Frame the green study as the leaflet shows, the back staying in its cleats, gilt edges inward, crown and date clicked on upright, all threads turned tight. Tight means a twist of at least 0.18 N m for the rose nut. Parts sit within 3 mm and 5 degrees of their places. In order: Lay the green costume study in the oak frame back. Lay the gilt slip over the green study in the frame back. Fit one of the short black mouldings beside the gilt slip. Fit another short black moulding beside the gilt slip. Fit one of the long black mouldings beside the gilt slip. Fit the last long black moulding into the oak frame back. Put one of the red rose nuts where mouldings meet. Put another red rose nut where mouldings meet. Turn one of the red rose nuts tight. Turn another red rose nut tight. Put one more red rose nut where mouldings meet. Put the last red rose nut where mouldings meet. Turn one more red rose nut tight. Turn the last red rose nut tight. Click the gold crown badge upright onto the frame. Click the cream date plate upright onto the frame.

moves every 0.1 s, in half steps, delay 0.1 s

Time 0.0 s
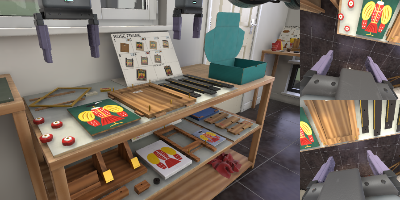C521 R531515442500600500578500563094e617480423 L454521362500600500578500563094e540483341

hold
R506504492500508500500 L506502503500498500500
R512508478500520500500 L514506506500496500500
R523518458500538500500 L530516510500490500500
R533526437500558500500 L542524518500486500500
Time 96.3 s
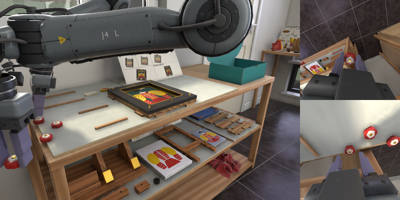C521 R401571399478597486555500417051e462480467 L434563325499600500400499497033e521501330

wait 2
R502506500
R502512500
R500520500
R500524500
R500526500
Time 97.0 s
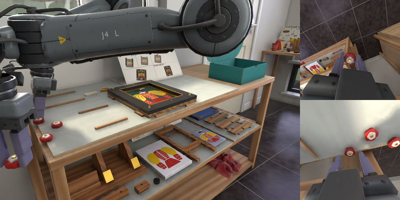C521 R401574399478597486555500417051e462481465 L434563325499600500400499497033e521501330

R500526500
R500518500
R500512500
hold
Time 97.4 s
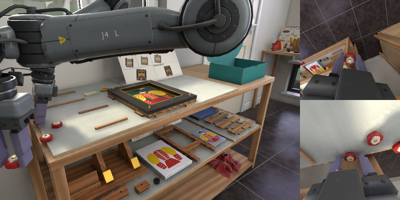C521 R401579399478597486555500417051e462481463 L434563325499600500400499497033e521501330

hold
R500500498500500500471
R500500500
hold
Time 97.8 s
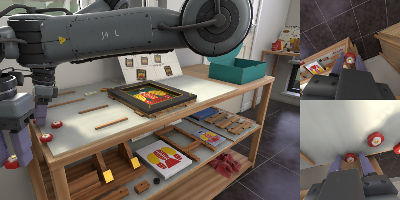C521 R401580399478597486555500417051e462481463 L434563325499600500400499497033e521501330

hold
hold
hold
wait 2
R500488500e505504505
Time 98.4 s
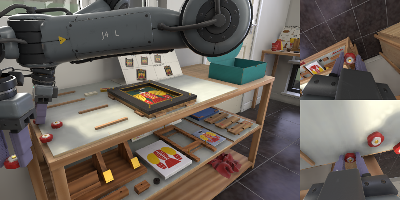C521 R401580399478597486555500417033e462481463 L434563325499600500400499497033e521501330

R500476500
R502460502 L502500502
R502444504500502500500 L503500506
R510448515500504498500 L514500520500498500500
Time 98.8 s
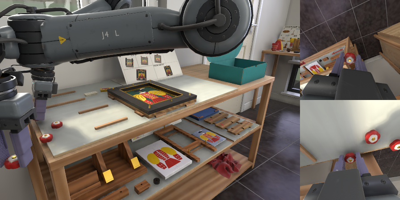C521 R401573399478597486555500417033e463481467 L434563325499600500400499497033e522501330

R524462531500506498500 L528500536500494500500
R541482547500510498500 L546502556500490498500
R551494560500512500500 L558504571500488498500
R555500565500512500500 L561504580500486500500
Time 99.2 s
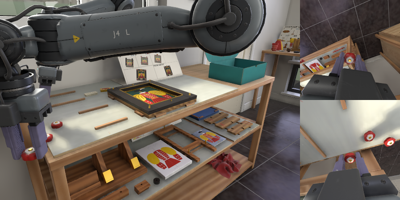C521 R408566407478597487550500413033e469482480 L441563335500600500400500491033e529500328

R555502565500512498500 L563502582500486500500
R555502565500512498500 L561502580500486500500
R555500565500514500500 L561504578502486500500
R554500567500514500500e555494561 L563502582502486500500
